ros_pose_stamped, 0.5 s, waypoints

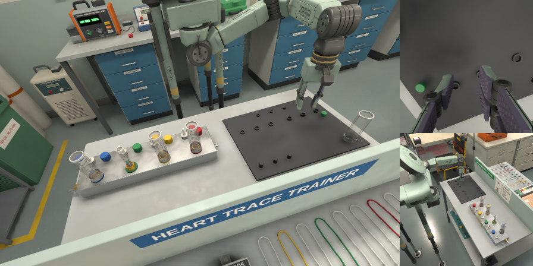R 633 274 110, 0 0 -100, -43 -90 0, 34. Base. Camera 1040 -175 521, -69 11 -71, 26 96 -11
pose: {position: {x: 0.6330, y: 0.2737, z: 0.1097}, orientation: {x: 0.975, y: -0.223, z: -0.001, w: 0.000}}
gripper: {position: 0.0337}
base: {forward: 0.0000, left: 0.0000, turn_left: 0.000}

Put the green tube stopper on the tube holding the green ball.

pose: {position: {x: 0.6300, y: 0.3615, z: 0.0879}, orientation: {x: 0.997, y: 0.072, z: -0.001, w: 0.002}}
base: {forward: -0.0001, left: -0.0001, turn_left: 0.000}
